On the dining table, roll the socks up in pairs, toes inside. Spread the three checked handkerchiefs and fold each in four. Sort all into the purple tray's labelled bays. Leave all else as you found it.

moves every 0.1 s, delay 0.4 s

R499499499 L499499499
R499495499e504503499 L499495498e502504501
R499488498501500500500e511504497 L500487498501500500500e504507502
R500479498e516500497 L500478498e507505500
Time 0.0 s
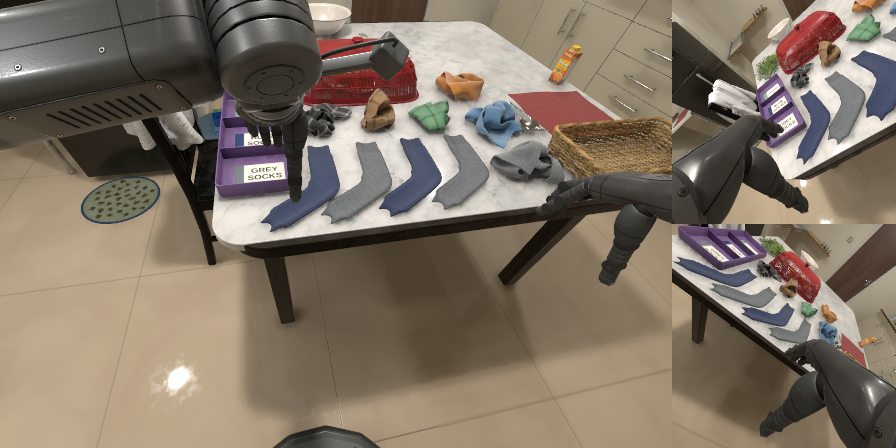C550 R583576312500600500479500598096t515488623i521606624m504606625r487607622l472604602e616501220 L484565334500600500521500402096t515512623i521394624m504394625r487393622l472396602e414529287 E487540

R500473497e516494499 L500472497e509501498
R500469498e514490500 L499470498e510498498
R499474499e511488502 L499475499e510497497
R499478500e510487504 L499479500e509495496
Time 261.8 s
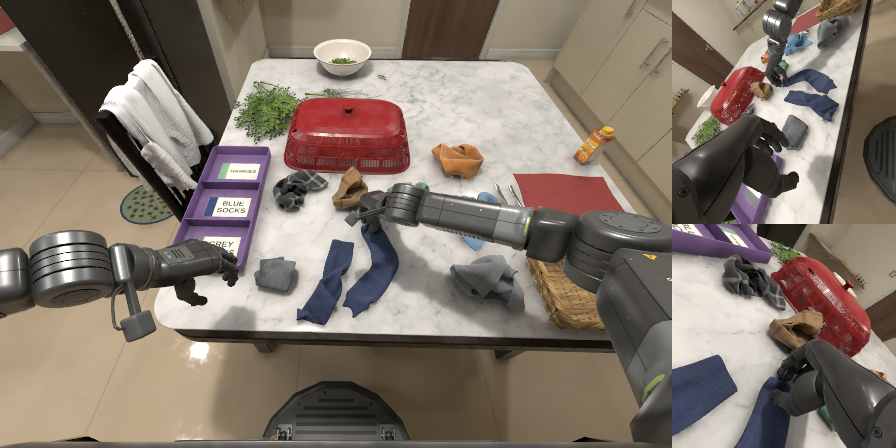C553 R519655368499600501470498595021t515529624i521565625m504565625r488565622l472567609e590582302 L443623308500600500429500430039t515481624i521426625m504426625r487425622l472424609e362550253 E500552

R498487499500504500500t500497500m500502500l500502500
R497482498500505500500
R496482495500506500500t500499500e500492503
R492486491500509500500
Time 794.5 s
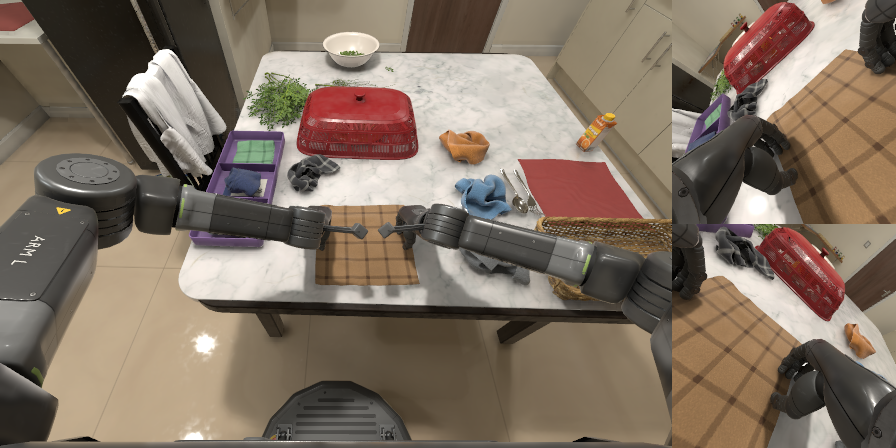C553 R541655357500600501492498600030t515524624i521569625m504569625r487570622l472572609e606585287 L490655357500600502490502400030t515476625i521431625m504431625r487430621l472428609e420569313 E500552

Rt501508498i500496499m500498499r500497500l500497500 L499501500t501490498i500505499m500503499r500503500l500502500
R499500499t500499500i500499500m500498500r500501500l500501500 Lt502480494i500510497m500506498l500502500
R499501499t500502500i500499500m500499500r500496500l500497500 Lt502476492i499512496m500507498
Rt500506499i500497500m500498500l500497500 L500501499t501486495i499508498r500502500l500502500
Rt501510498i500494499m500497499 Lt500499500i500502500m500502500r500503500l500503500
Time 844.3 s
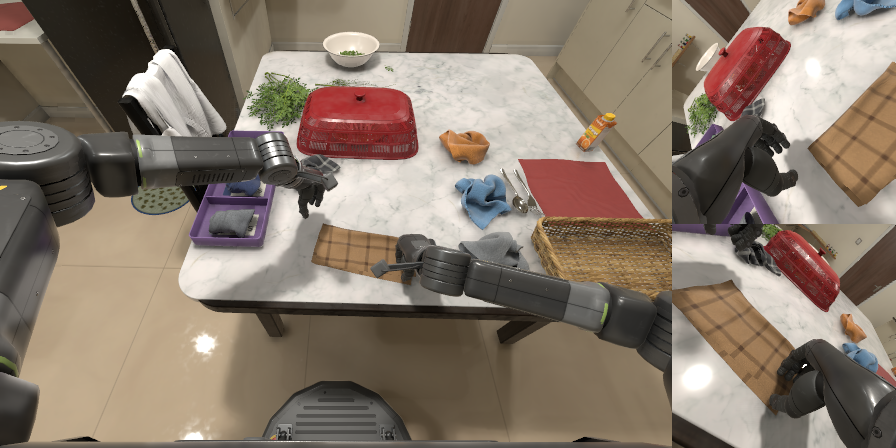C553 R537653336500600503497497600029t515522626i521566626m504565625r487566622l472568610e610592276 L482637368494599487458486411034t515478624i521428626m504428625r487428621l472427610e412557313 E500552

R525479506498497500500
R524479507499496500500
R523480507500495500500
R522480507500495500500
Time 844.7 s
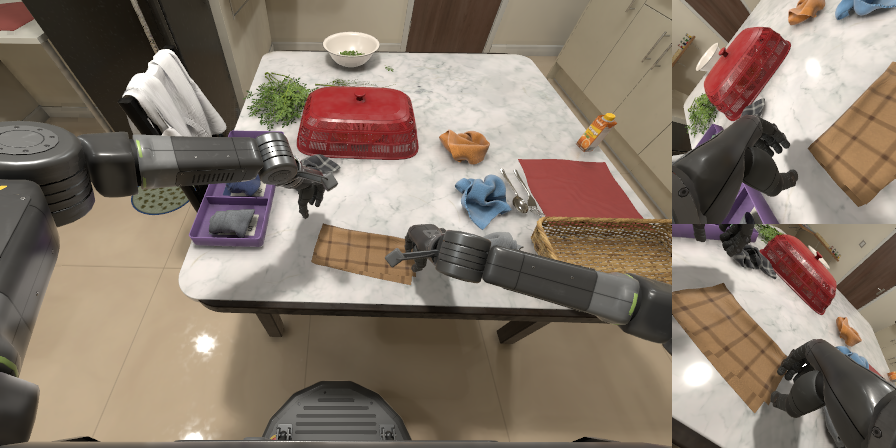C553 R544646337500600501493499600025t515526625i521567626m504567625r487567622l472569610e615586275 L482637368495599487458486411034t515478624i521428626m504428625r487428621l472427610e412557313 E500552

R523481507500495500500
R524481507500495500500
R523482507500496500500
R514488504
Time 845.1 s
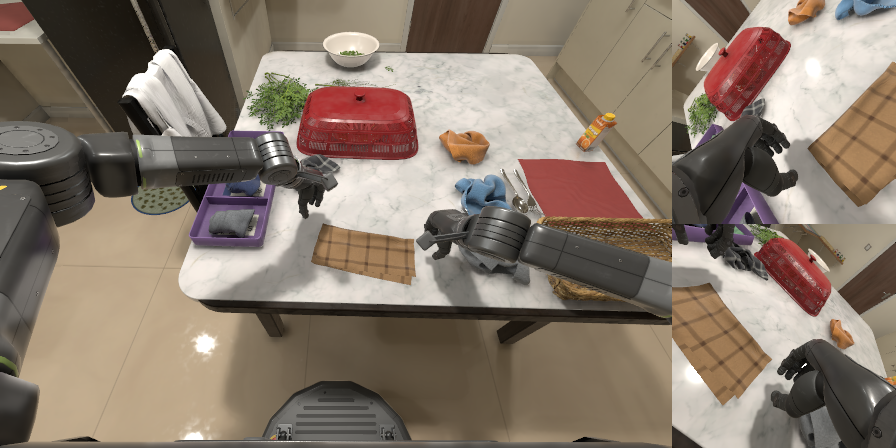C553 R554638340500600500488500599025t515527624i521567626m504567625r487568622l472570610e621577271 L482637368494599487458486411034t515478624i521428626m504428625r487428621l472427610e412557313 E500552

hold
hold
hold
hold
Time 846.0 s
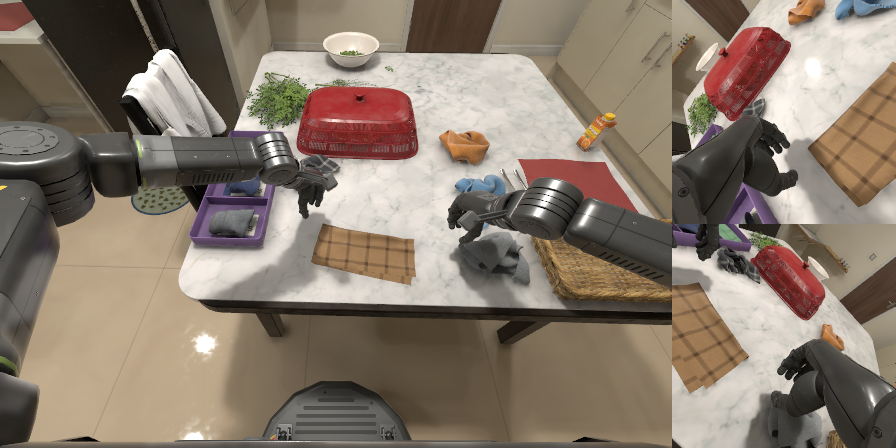C553 R565630344500600500480500598025t515527624i521567626m504567625r487568622l472570610e626569266 L483637368494599487457486411034t515478624i521428626m504428625r487428621l472427610e412557313 E500552

L516500495502518498500t501502500i500499500m500498500r500498500l500498500
L516501495502518498500t501506500i500494500m500494500r500494500l500494500e508503502
L516501495502518498500t500502500i500498500m500499500r500498500l500498500
L516500495503518498500t500507500i500494500m500494500r500494500l500494500
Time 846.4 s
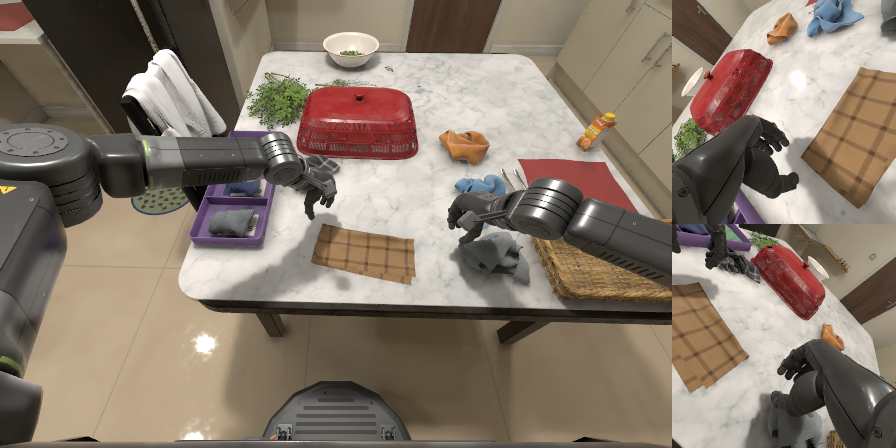C553 R565630344500600500480501598025t515527624i521567626m504567625r487568622l472570610e626569266 L488637367494599491438489422042t514482624i521424626m504424625r487424621l472422610e414558313 E500552

L515501495502518498500t500502500i500499500m500498500r500499500l500499499
L516501495501519498500t500507500i500494500m500493500r500494500l500494499
L517502494501519499500t500502500i500498500m500498500r500498500l500498499
L518504494501519499500t500506500i500493500m500494500r500493500l500495499
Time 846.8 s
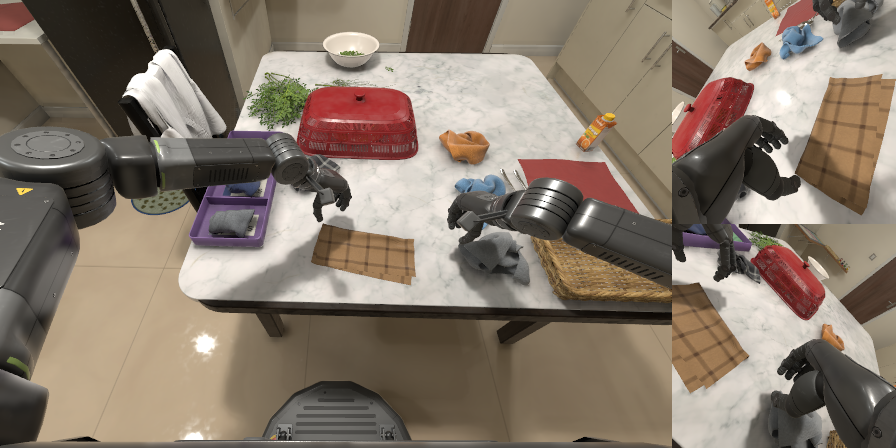C553 R565630344500600500480501598025t515527624i521567626m504567625r487568622l472570610e626569266 L496638365494600496418493443052t515487624i521419626m504420625r487419621l472417610e418561314 E500552

L519505493500519498500t500503500i500497500m500498500r500497500l500498500
L518507493500518498500t500506500i500494500m500494500r500494500l500495498
L517507494501518499500t500503500i500498500m500497500r500498500l500498499
L516507494501518499500t500506500i500495500m500494500r500495500l500495498
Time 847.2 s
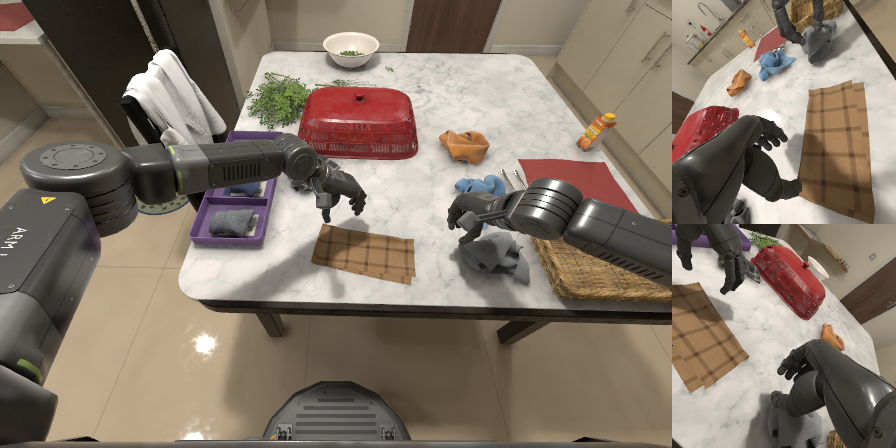C553 R565630344500600500480501598025t515527624i521567626m504567625r487568622l472570610e626569266 L503639364496600498407495463062t515492624i521415626m504414625r487414622l472411609e421565314 E500552

L514508494501519499500t500503500m500497500r500497500
L511508495500519498500t500505500i500494500m500495500r500494500l499493497
L507508496500517498500
L504508497500512499500t500503500
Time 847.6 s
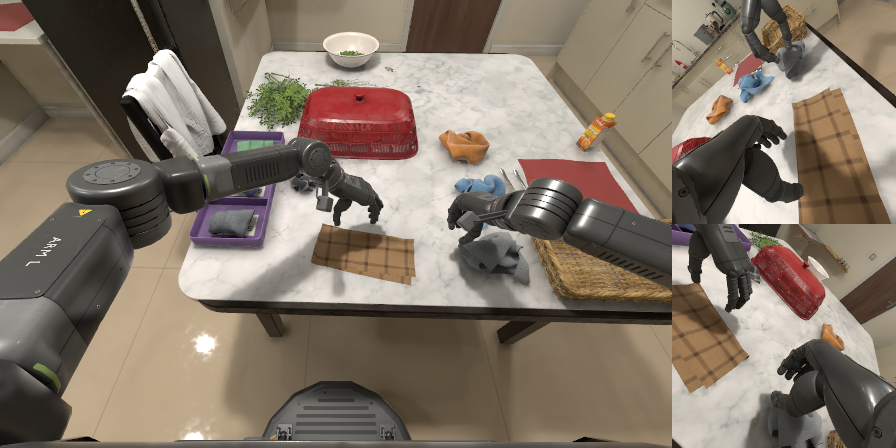C553 R565630344500600500480501598025t515527624i521567626m504567625r487568622l472570610e626569266 L510642361497600500401497488073t515497624i521409626m504409626r487408622l473409609e430572314 E500552

L502508498l500497499
L501507498501502500500
L500508498e505502499
L500508498500501499500e506502499
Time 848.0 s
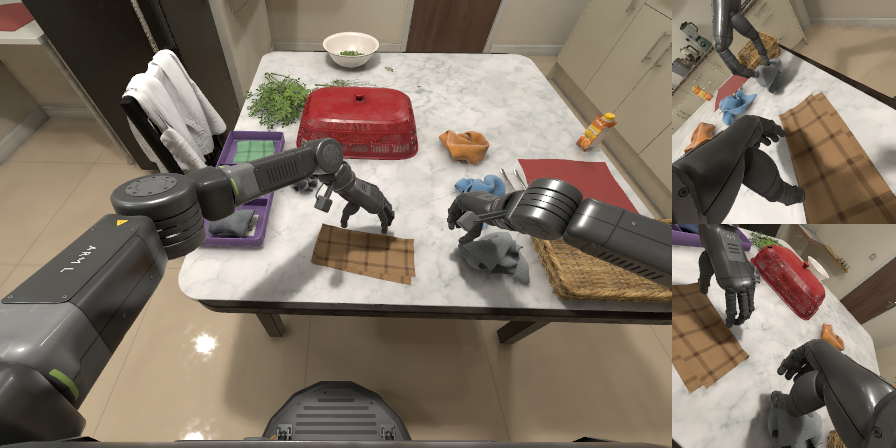C553 R565630344500600500480501598025t515527624i521567626m504567625r487568622l472570610e626569266 L515646359500600500401500514084t515503624i522403626m504404626r487403622l472405607e440577313 E500552

L500509498
L500510498500501500500
L500509499500501500500
L499505499
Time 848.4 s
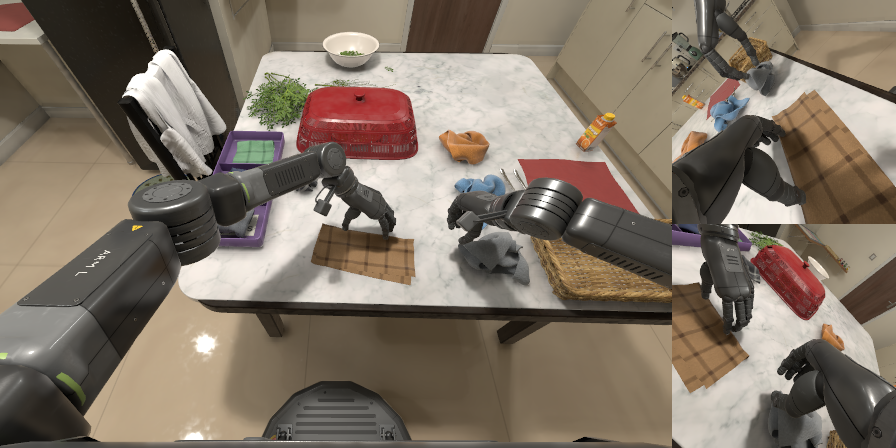C553 R564630344500600500480500598025t515527624i521567626m504567625r487568622l472570610e626569266 L517650359500600501402500520086t515504624i522402626m504403626r487402622l472402606e444579313 E500552

hold
hold
hold
L499500499
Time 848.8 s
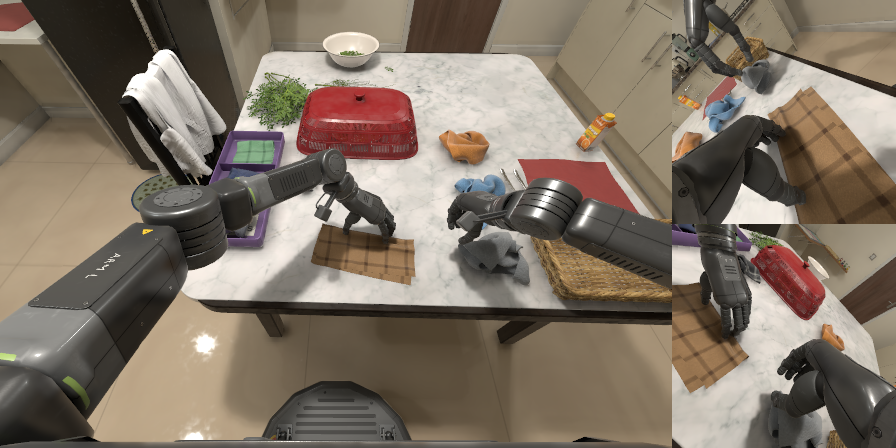C553 R564630344500600499480501598025t515527624i521567626m504567625r487568622l472570610e626569266 L517654359500600500402500521086t515504624i522402626m504403626r487402622l472402606e446581312 E500552

L499502500
L500504499500500499500
L499505499
L498505499500500499500
Lt500499500i499500499m500499500
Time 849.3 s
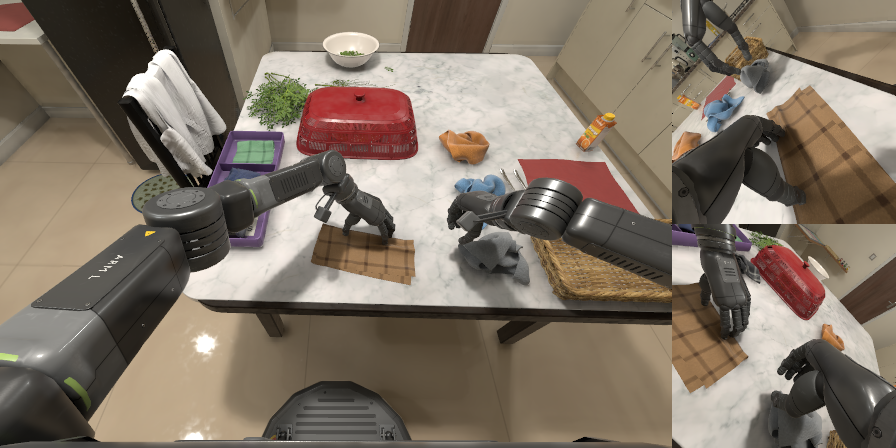C553 R564630344500600500480501598025t515527624i521567626m504567625r487568622l472570610e626569266 L517655359501600500402501521086t515504624i522402626m504403625r487402622l472402606e447582311 E500552

Lt500496500i499503499m500502500r500503500l500502501
L498504499t500489502i500503501m500503500r500506500l500505502
Lt501477501i500509501m500507500r500507500l500505502
R499499500 L498503499t501475501i500510501m500508500l500504502
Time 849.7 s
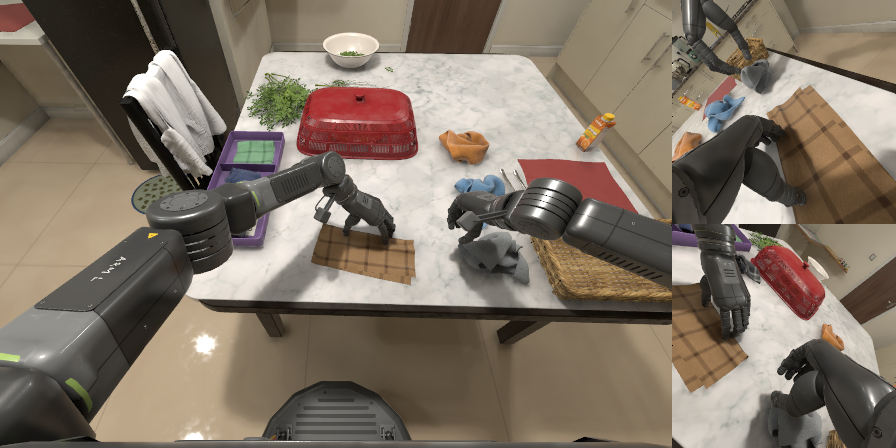C553 R565630344500600500480500598025t515527624i521567626m504567625r487568622l472570610e626569267 L517655359502600500402502521087t515505624i521403626m504404625r487402622l472402606e447582312 E500552

Lt501468499i500514501m500508500
Lt502476498i500511500m500508500r500505500l500505501
Lt502485498i500509499m500508500r500508500l500508501
L498504498t501495498i500509498m500510499r500512500l500511500
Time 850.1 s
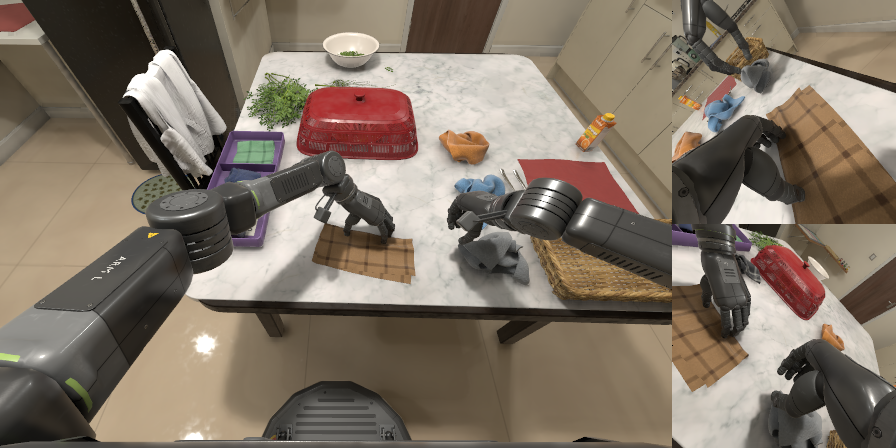C553 R565630344500600500480500598025t515527624i521567626m504567625r487568622l472570610e626569267 L517655359501600500402501521068t515493625i521411626m504410625r487409622l472407608e447582312 E500552

Lt500501499r500508500l500508500
Lt499510501i500499500m500499500r500501500l499497499
L497502499500500500500t499519502i500492500m500491501r500493500l500491499
Lt499521501i500490500m500490501r500492500l500491499
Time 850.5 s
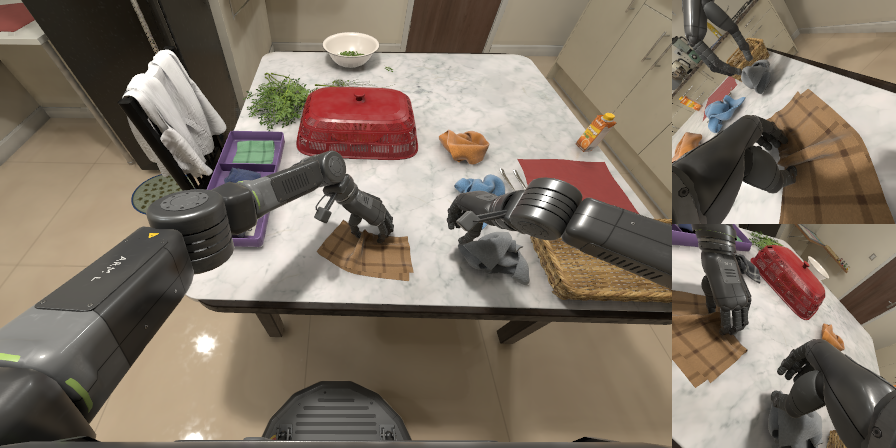C553 R565630344500600500480501598025t515527624i521567626m504567625r487568622l472570610e626569267 L517655359502600500402502522037t516472623i521419626m504419625r487415622l473416611e447582311 E500552

Lt500520501i500492500l500495499
Lt501517500i500497500
Lt501513500
hold
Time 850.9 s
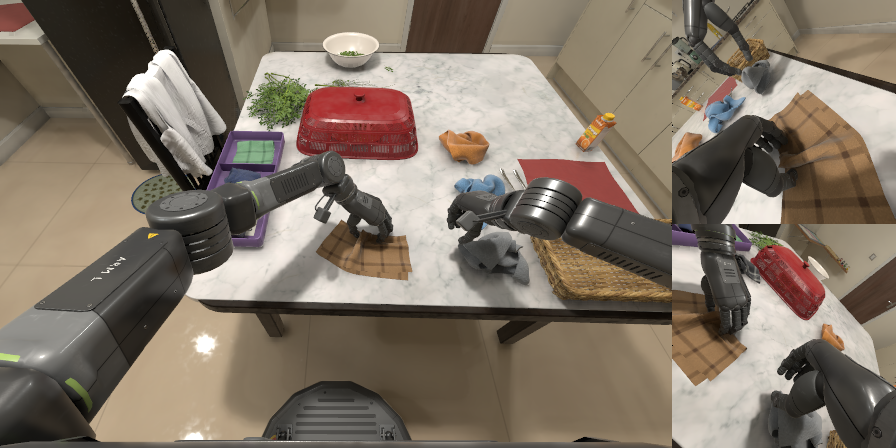C553 R564630344500600500480500598025t515527624i521567626m504567625r487568622l472570610e626569267 L517655359503600500402502522052t514483624i521416625m504415625r487415622l472413610e447582311 E500552

Lt501497500i500502500m500501500r500504500l500504500
Lt501483500i500507500m500503500r500505500l500506500
L498504499t502470498i500513500m500507500
L499504498t503464495i500515499m500509499r500503500
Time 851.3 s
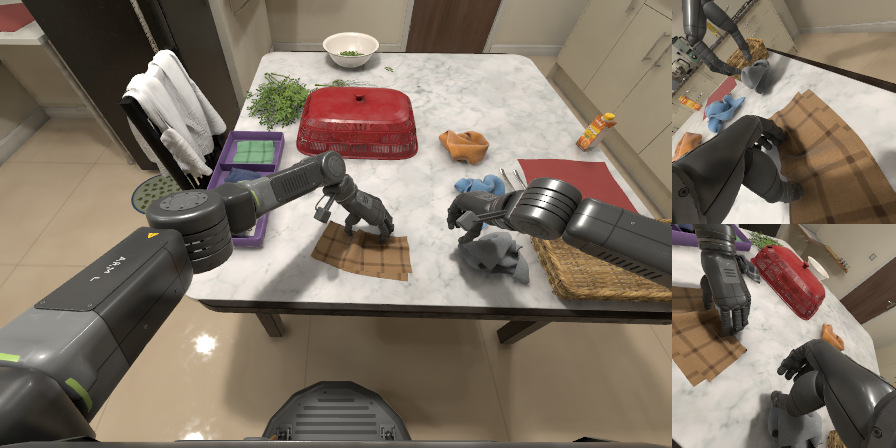C553 R564630344500600500480500598025t515527624i521567626m504567625r487568622l472570610e626569267 L517655359502600500402502522069t514497624i521413625m504413625r487413622l472411609e447582311 E500552

L499504497t503470494i500514498m500511499r500506500l500505500
L498503498t501487497i500511498m500511499r500511500l500510500
Lt500499500i500506499m500506499r500508500l500508500
Lt499512504i500497501m500499501r500501500l500501500
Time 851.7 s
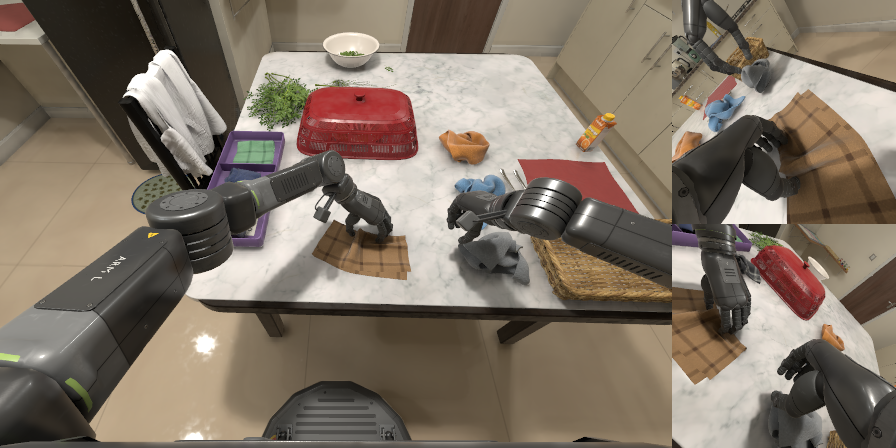C553 R565630344500600500480500598025t515527624i521567626m504567625r487568622l472570610e626569267 L517655360502600500402501521046t514481624i521422625m504418625r487418622l472417609e447582312 E500552

L497501499500500500500t498521505i500489502m500493502r500494500l500494500
Lt499522504i500488502m500492502r500493500l500493500
Lt499520502i500489501m499493501
Lt500518501i500495500
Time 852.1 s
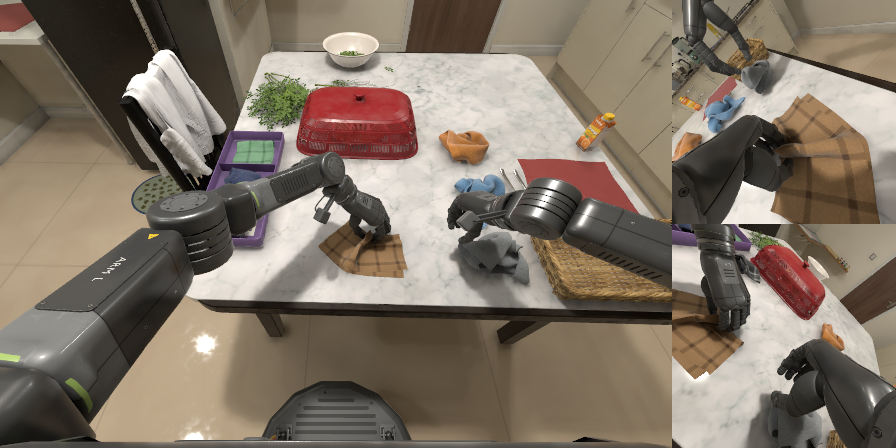C553 R564630344500600499481501598025t515527624i521567626m504567625r487568622l472570610e626569266 L517655359503600500402503522015t517462620i521433623m504429624r487427622l472425609e447582311 E500552

L497504499t500515500i500499500m500499500
Lt501512500
Lt501500500r500504500l500503500
Lt501489500i500503500m500503500r500505500l500505500
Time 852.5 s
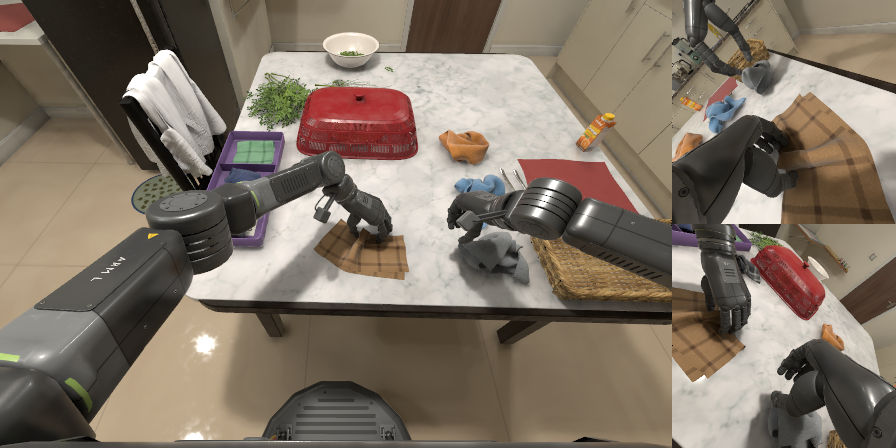C553 R564630344500600500480500598025t515527624i521567626m504567625r487568622l472570610e626569267 L517655359503600500402503522045t515481624i521420625m504420626r487420622l472418609e447582311 E500552

Lt502478497i500508499m500505499
Lt503469494i500513498m500508498
Lt503470492i500515497m500509498r500503500l500503500
Lt501485496i500511498m500508499r500505500l500505500
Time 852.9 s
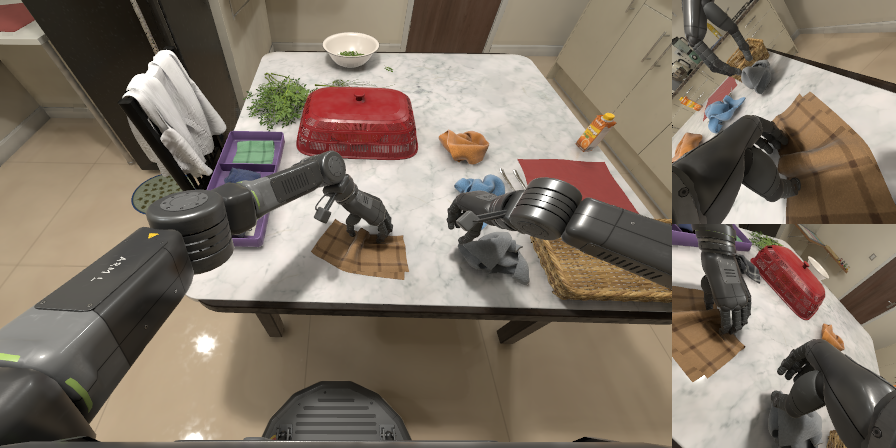C553 R564630344500600500480500598025t515527624i521567626m504567625r487568622l472570610e626569267 L517655359502600500402502522052t514487624i521421625m504420626r487423622l472421609e447582311 E500552

Lt500500501i500505500m500505500r500507500l500507500
L497503499t499508504i500500501m500503501r500507500l501507500
L497503499500500500500t499509504r500506500l501506500
L497504499t499508503i500498501
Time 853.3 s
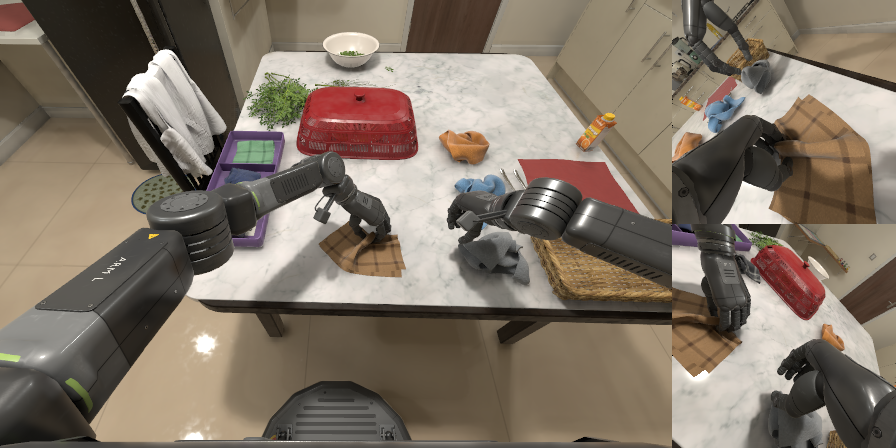C553 R564630344500600500480501598025t515527624i521567626m504567625r487568622l472570610e626569266 L517655359503600500402503522007t517455618i521435623m504430623r487427622l472426609e447582311 E500552

Lt499506502r500503500l500502500
Lt499506502i500497501m500500501l500502500
Lr500501500l500501500
Lt499509502i500495501m500498501r500496500l500496500
